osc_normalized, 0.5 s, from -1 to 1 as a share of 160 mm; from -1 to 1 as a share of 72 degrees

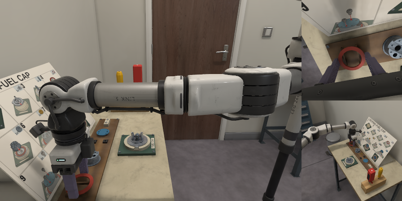R 882 233 39, 0 1 -100, 8 -100 -1, 65. Camera 681 565 385, 6 -93 -37, -100 -6 -1

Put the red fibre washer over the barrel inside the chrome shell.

[-0.207, -0.361, 0.264, 0.000, 0.000, 0.000, -0.12]
